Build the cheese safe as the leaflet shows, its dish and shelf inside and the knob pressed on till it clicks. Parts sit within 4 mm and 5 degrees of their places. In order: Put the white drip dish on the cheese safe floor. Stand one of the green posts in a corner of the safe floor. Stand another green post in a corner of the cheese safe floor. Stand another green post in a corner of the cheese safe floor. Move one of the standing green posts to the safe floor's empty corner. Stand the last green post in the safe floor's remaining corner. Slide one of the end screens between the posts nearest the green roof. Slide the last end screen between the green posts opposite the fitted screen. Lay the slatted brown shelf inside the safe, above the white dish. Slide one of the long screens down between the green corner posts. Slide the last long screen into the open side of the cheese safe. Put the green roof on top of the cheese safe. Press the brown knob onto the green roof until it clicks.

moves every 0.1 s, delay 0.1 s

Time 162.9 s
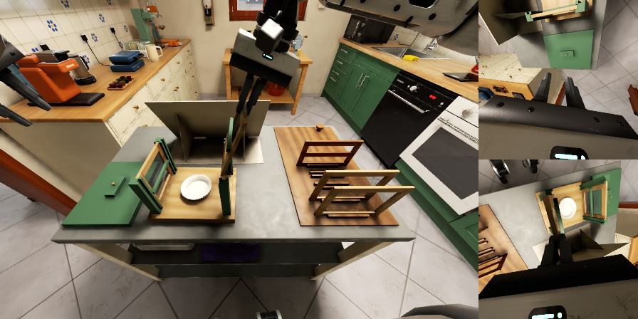C545 R500546331466594498406466504007e583508302 L407538317486593535461527412028e371518249 E495546

hold
R501501500
R501503500
R501504500499501500500
R501503500
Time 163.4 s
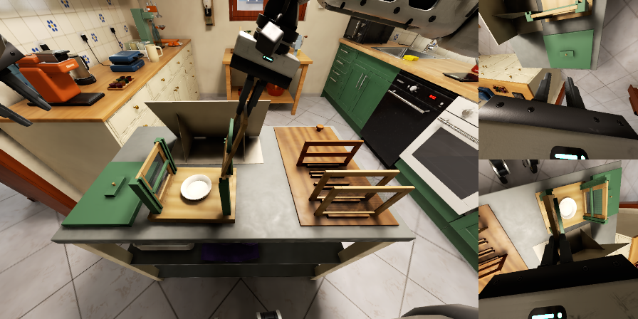C545 R500547331466594498406466504007e583508302 L407538317486593535461527412028e371518249 E495546

R502503500499502500500
R502502500
R501502501500502500500
R501501501502501500500
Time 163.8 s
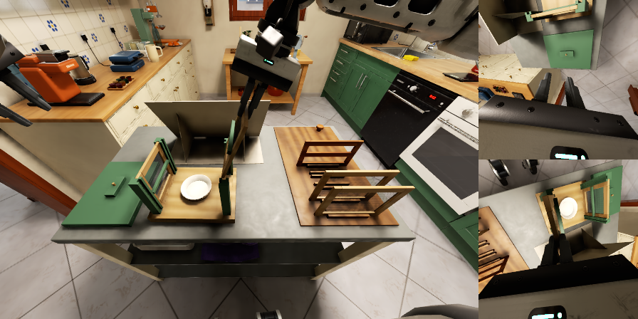C545 R501548331466594497406466506007e584509302 L407538317486593535461527412028e371518249 E495546

R501501500503499500500
R502501499503497500500
R500501499502497499500
R497500499501498497500
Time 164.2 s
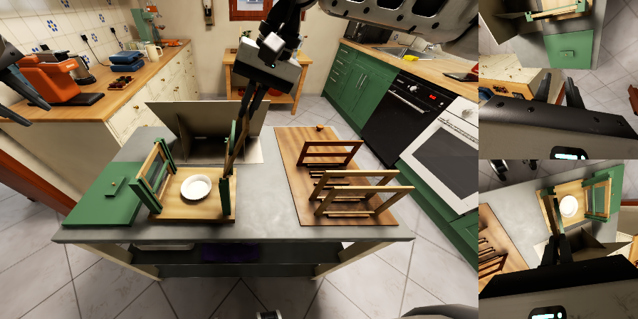C545 R502548331466594500406466503007e585509301 L407538317486593535461527412028e371518249 E495546

R491498499500499493500
R487497499500500489500
R483497499500500486500
R482498500500500485500
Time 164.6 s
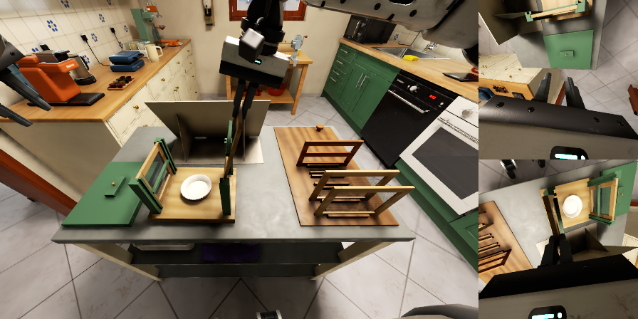C545 R497548330478598500402478502007e578506303 L407538317486593535461527412028e371518249 E495546

R483500500500501486500
R485502499500501488500
R489502499501500492500
R494502500
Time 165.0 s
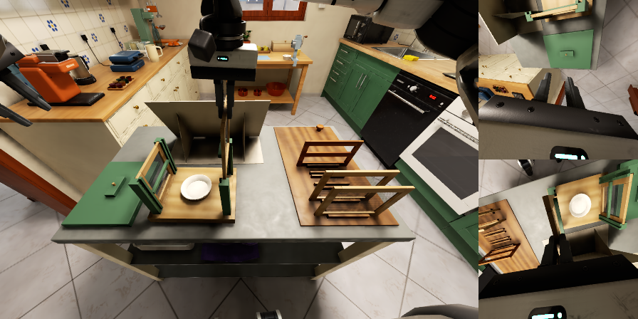C545 R490548330498600499400498503007e560501305 L407538317486593535461527412028e371518249 E495546

R498501500500500499500
hold
R500500500
hold
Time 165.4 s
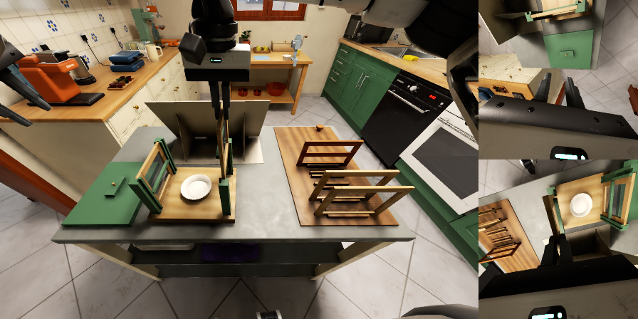C545 R489548330500600500400500503007e557500305 L407538317486593535461527412028e371518249 E495546

R500501500
R500505500
R500510500
R500519500
R500528500
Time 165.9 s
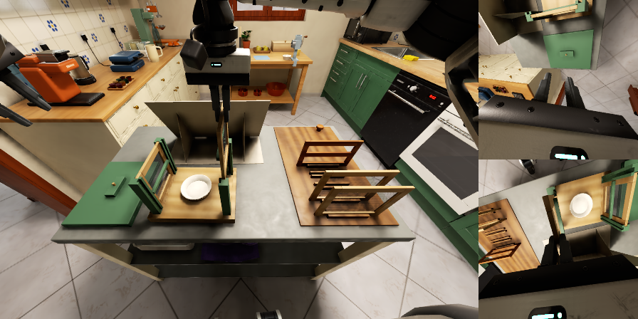C545 R489551330500600500400500503007e557501306 L407538317486593535461527412028e371518249 E495546

R500533500
R500534501
R500534501
R500534500499499499500
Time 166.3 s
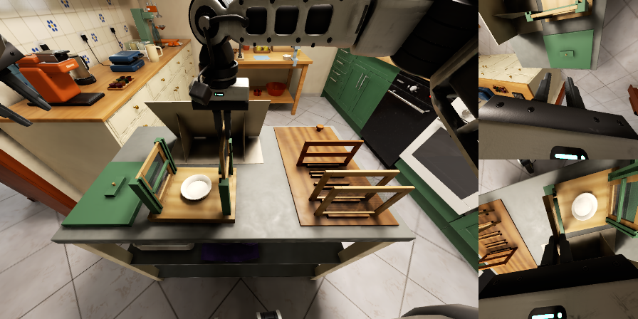C545 R489564331500600500400500503007e558507308 L407538317486593535461527412028e371518249 E495546

R500533500
R500532500500500500500
R500528500
R500522500e498507502
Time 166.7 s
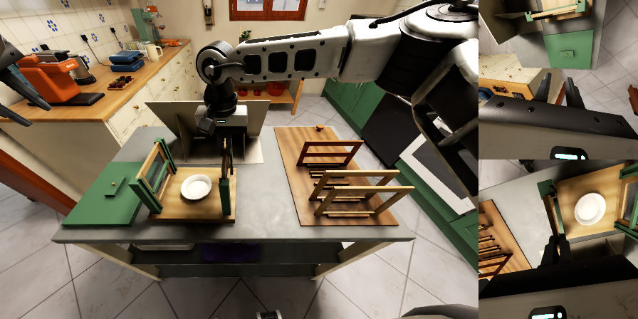C545 R489579331500600499400500502007e558514310 L407538317486593535461527412028e371518249 E495546

R500514500
R500507500
R500503500
R500501500
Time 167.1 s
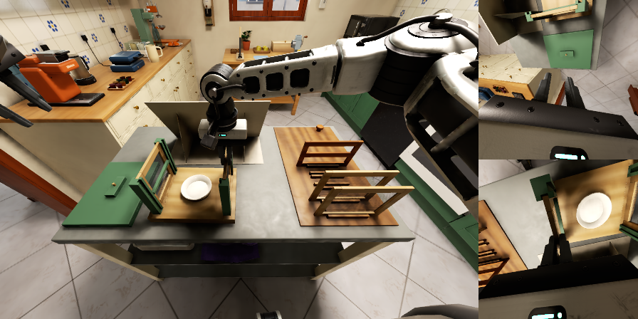C545 R489586331500600499400500502007e557517311 L407538317486593535461527412028e371518249 E495546

hold
hold
R500501500500500500521
hold
hold
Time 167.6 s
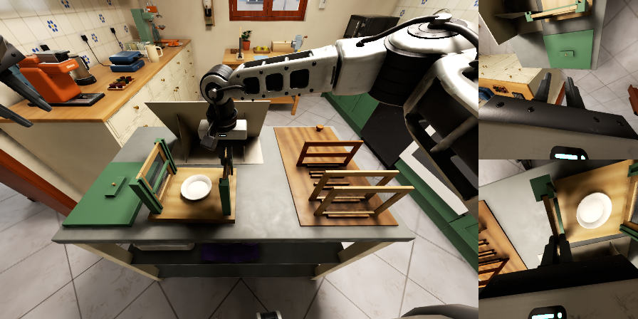C545 R489586331500600499400500502012e557517311 L407538317486593535461527412028e371518249 E495546

hold
hold
hold
R500492500
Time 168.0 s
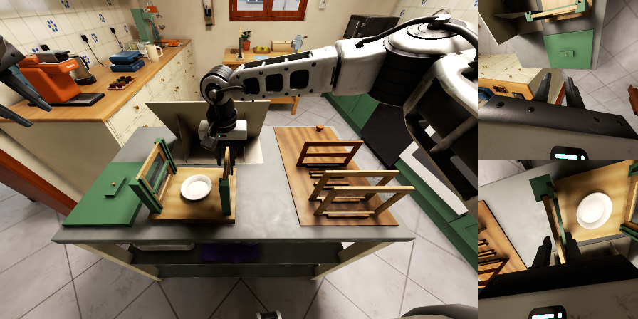C545 R489586330500600499400500502028e557517311 L407538317486593535461527412028e371518249 E495546

R500482500
R500471500
R503467502500499500500
R515477509502492502500
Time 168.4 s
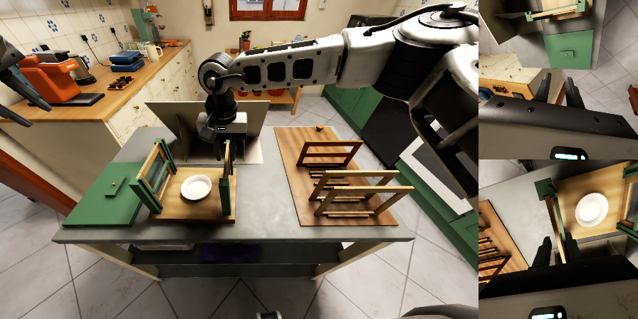C545 R489579330500600499400500502028e558514310 L407538317486593535461527412028e371518249 E495546

R530491517505483504500
R541499523507477505500
R546501524508474506500
R549501523509472506500
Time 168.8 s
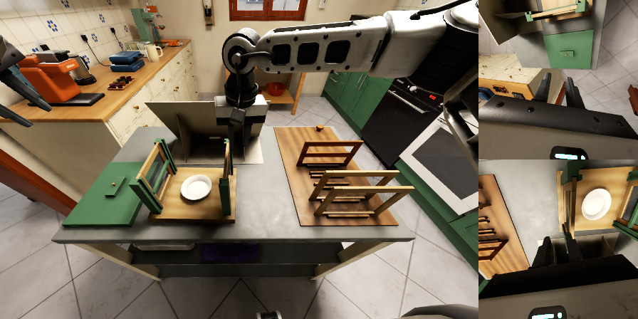C545 R501573337495600506402496481028e571512308 L407538317486593535461527412028e371518249 E495546

R549501522509471505500
R549501519508472505500
R549501517508473505508
R549500515507475504500
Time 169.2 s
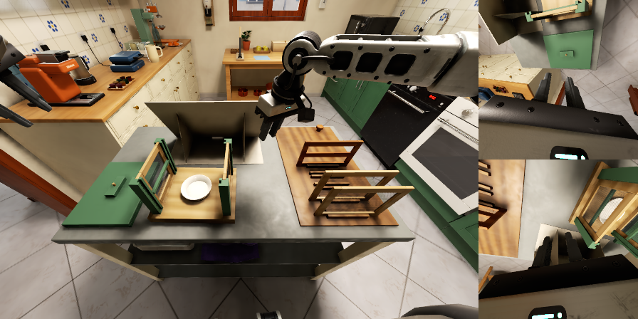C545 R522573346482597513419493442028e593518299 L407538317486593535461528412028e371518249 E495546

R549500514506477504500e531511476
R549501512505478505500e526509477
R550503511504479505500e521511480
R551504511504480505500e516511484
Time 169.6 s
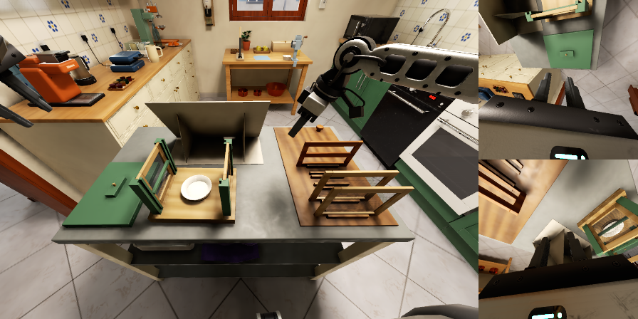C545 R543574352470594514444495417036e607523289 L407538317486593535461527412028e371518249 E495545

R551505512503481505500e510509489
R551508513503482505500e505507494
R550510514503482505500e499508502
R549510514503483505500
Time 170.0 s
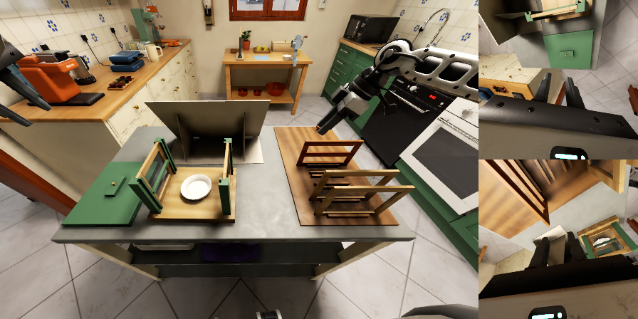C545 R566575357459591509470495405036e611527284 L407538317486593535461527412028e371518249 E495546

R546511514503483505500
R537513512504485504500
R526514509503489503500
R512513505502494501500
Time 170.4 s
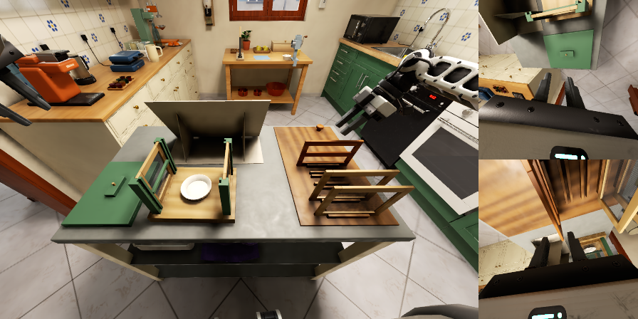C545 R584579362451587502491498400036e607531289 L407538317486593535461528412028e371518249 E495546

R501511502
R498507501
hold
R500500500
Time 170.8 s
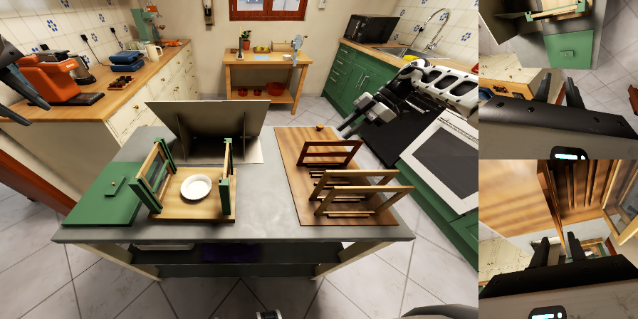C545 R588585363449586501499500400036e604533292 L407538317486593535461527412028e371518249 E495546

hold
hold
hold
R500501499
R498506498
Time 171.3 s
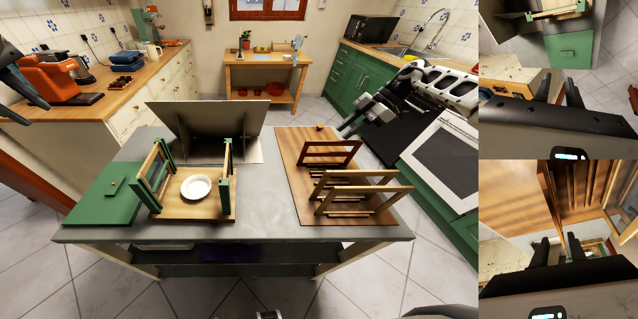C545 R588585363450586501499500400036e604533292 L407538317486593535461527412028e371518249 E495546

R496513499
R494519500
R492522500
R493518500
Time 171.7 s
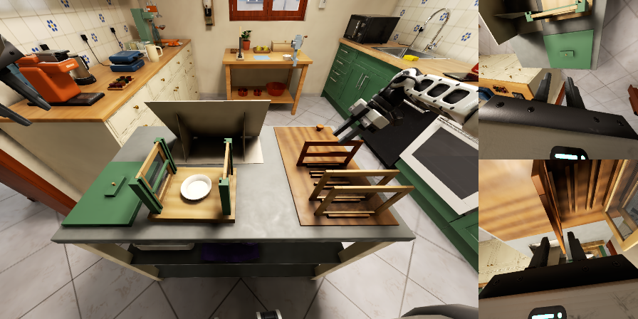C545 R586591363450586501499500400036e605535291 L407538317486593535461527412028e371518249 E495546

R496512500
R498505500
hold
R500500500
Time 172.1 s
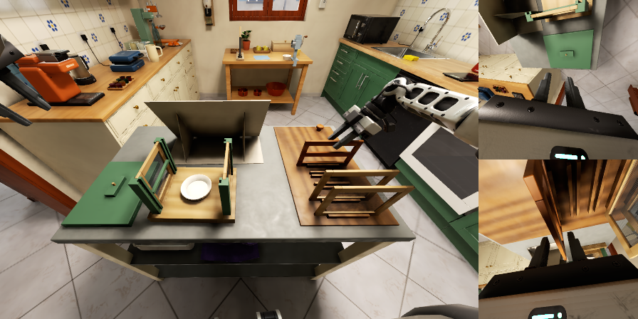C545 R584595363450586501499500400036e604538291 L407538317486593535461527412028e371518249 E495546

R500500500500500499464
hold
hold
hold
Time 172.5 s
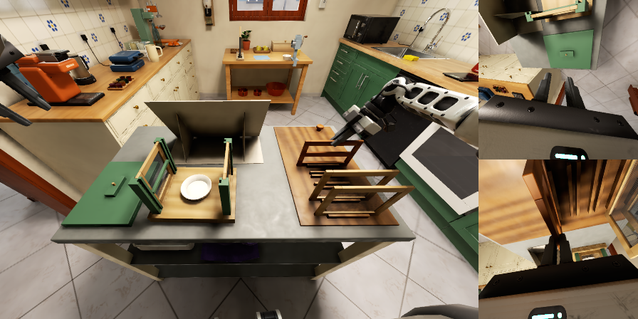C545 R584595363450587501499500400007e604538291 L407538317486593535461527412028e371518249 E495546

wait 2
R500492500
R500483500
R498470502504498502500
R495461504509496504500
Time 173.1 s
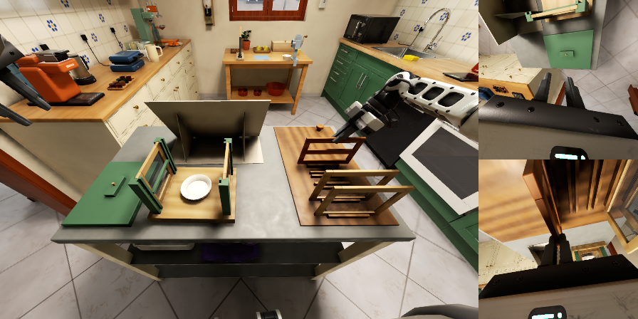C545 R584592363451587501499500400007e605536291 L407538317486593535461527412028e371518249 E495546

R489463508516495507500
R483469512523495510500
R480473514527497512500
R478473515528500513500
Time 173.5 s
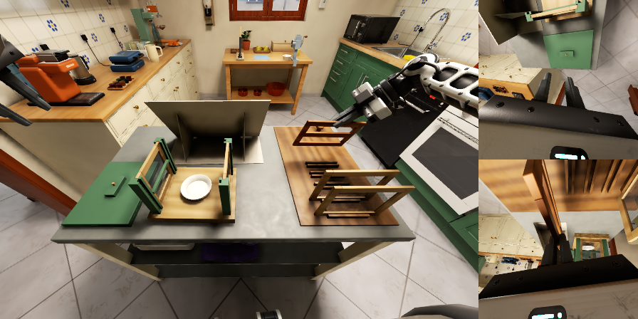C545 R579576367440578520505529404007e610533285 L407538317486593535461527412028e371518249 E495546

R476473515527503513500e515504478
R473473514527505513500
R470473514527508512500
R466473513526509512500
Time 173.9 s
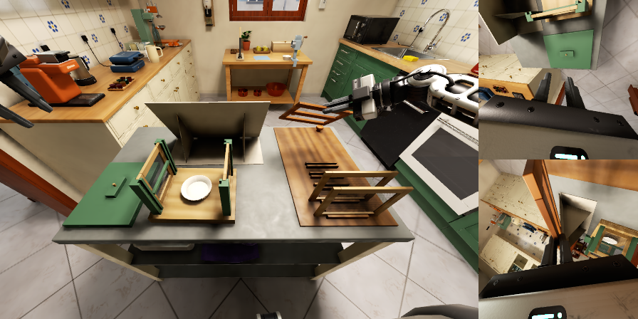C545 R568565374431551551491565424007e617537275 L407539317486593535461527412028e371518249 E495545

R460472512525510512500
R455473511523511511500
R451476509520510510500
R449478506517509508500
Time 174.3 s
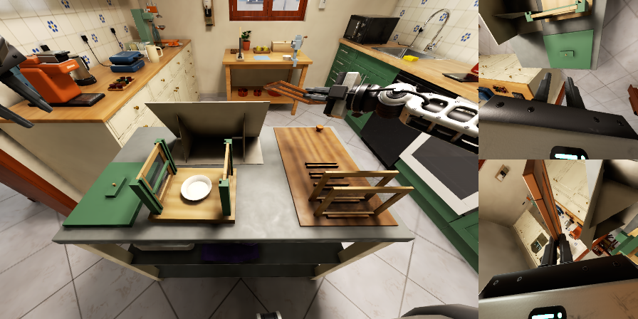C545 R550553379435517574470584454007e618541273 L407539317486593535461527412028e371518249 E495546

R447481502514508507500e484490527
R448480499513507506500
R449484497510506505500
R448484495508505504500
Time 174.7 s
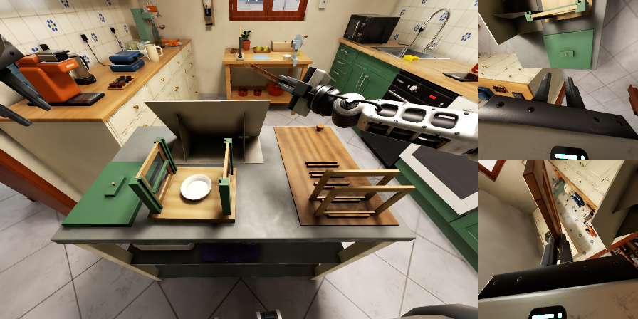C545 R527545380443495582458588476007e611538283 L407538317486593535461527412028e371518249 E495546

R447486493506504504500
R447485490505503503500
R449486487504503503500
R449486485504502502500 L500500500
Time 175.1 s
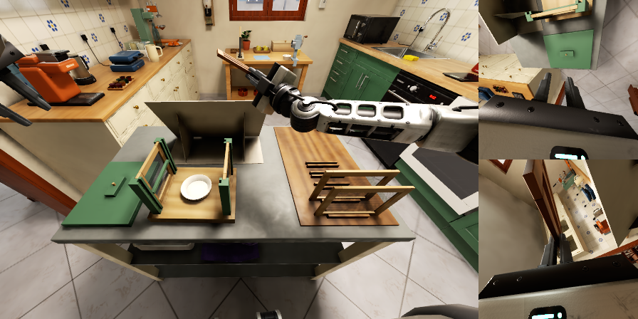C545 R504538376448485584453587486007e598537296 L407538317486593535461527412028e371518249 E495546

R449488482503501502500
R450488480
R451490476
R452491473e458492514
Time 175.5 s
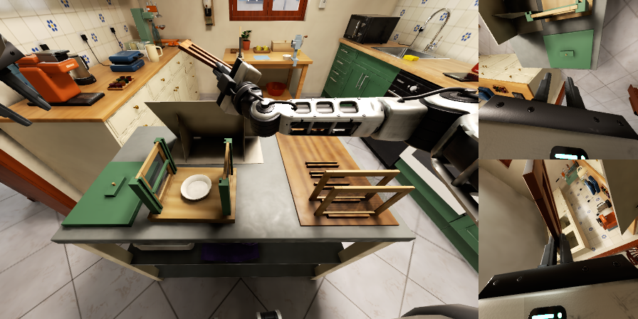C545 R484534370450482585450586490007e582537306 L407538317486593535461527412028e371518249 E495546

R454494470499499499500e459492511
R456498467497498498500
R459503462495498497500
R464508458494497495500
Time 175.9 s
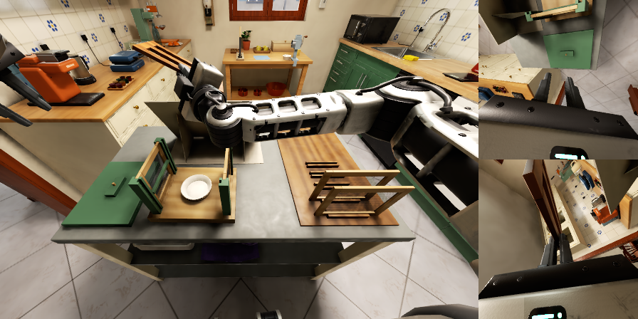C545 R462532355449485585452587486007e564534311 L407538317486593535461527412028e371518249 E495546

R472515455493496492500
R481521453492496489500
R494528453491496484500
R506533455492497479500e490479499
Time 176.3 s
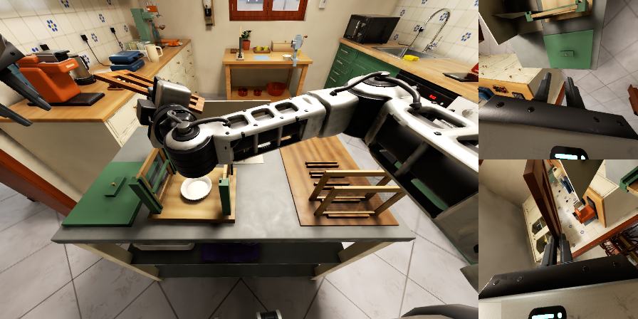C545 R451539335443503582466590473007e551533312 L407538317486593535461527412028e371518249 E495546

R518538463496500476500e490466498
R524541472499502475500e488472497
R521541484501503482500e488492498
R513538494502503490500
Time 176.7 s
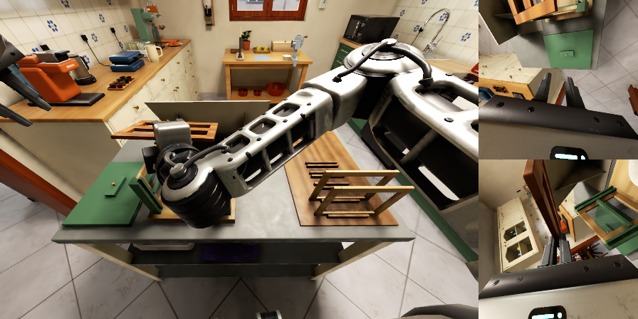C545 R458556320449526582498595468007e547523312 L407538317486593535461528412028e371518249 E495546

R506529499501501495500
R501518500
R500508499500500500500
hold
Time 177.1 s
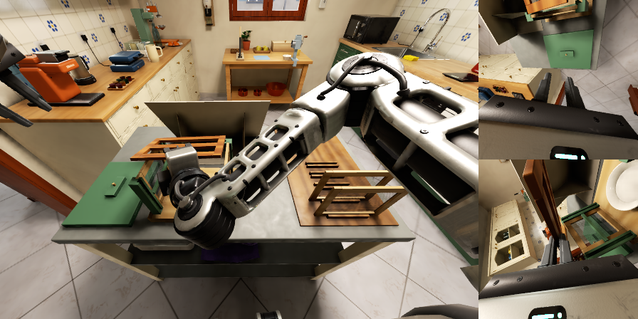C545 R461567319452528583504595469007e544526312 L407538317486593535461527412028e371518249 E495546

hold
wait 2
R500501501
R500503500500501500500
R500505500
